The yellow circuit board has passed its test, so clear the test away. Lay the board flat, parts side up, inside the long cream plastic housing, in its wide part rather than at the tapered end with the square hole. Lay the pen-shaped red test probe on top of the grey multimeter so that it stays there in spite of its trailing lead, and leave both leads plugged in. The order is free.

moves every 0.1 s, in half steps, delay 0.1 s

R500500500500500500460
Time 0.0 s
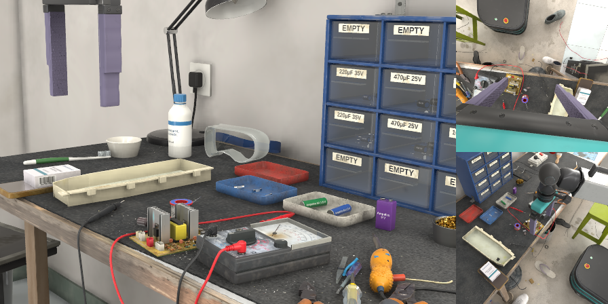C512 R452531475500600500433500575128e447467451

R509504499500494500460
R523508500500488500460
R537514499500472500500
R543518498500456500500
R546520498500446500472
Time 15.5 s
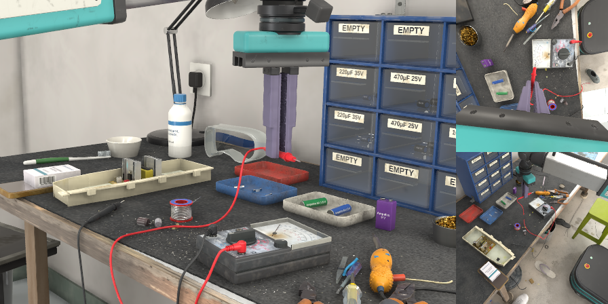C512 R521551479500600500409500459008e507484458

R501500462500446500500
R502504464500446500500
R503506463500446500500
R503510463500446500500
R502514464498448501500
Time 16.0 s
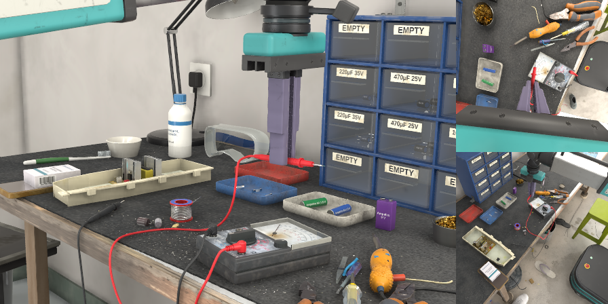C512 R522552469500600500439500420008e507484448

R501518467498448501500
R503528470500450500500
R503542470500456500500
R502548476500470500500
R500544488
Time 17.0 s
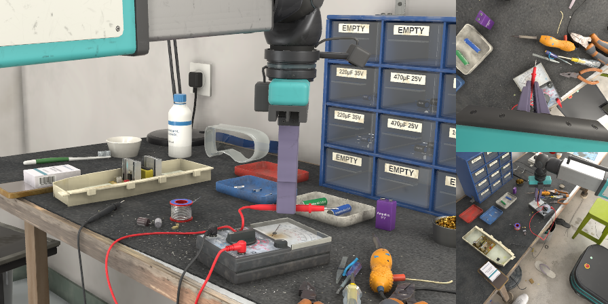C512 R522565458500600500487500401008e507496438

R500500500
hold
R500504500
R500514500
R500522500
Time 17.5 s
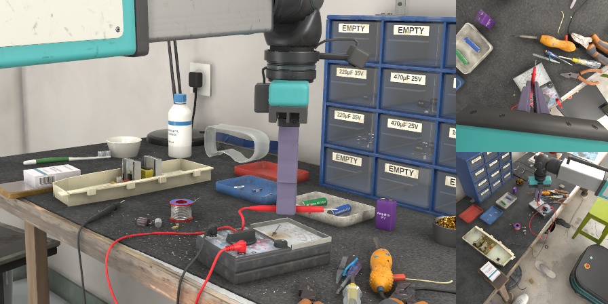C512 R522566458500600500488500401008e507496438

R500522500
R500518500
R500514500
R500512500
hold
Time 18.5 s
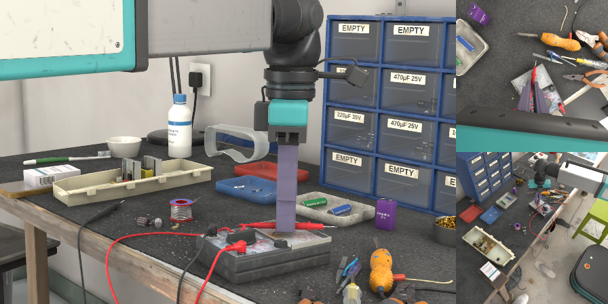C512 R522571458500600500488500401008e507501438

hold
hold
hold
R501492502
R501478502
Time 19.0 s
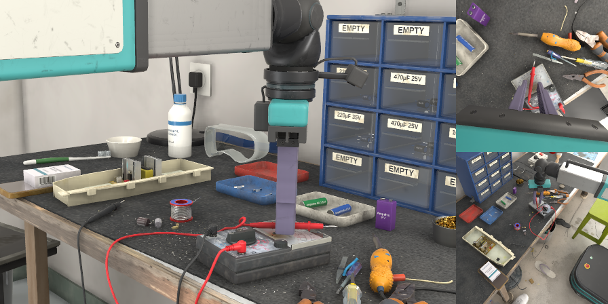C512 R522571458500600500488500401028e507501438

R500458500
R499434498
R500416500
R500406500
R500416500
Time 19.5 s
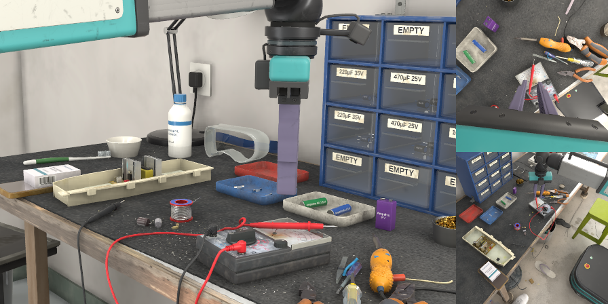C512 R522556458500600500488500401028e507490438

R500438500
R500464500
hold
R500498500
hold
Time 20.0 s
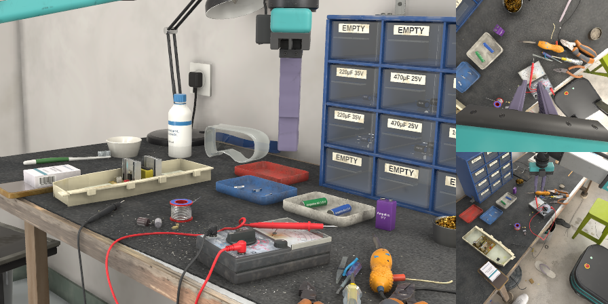C512 R522544458500600500488500401028e508478439

hold
hold
hold
hold
hold
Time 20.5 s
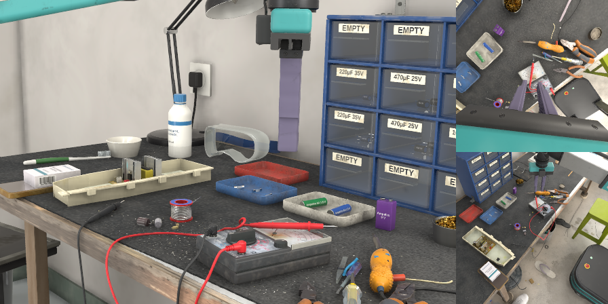C512 R522544458500600500488500401028e508478439

hold
hold
hold
hold
hold
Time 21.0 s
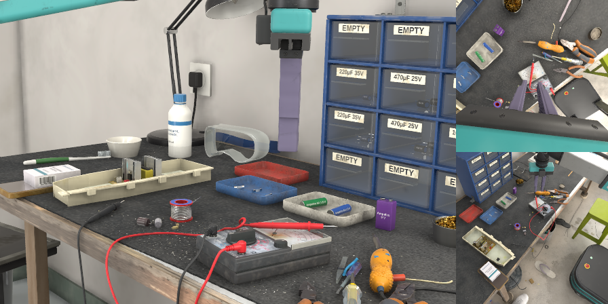C512 R522544458500600500488500401028e508478439

done
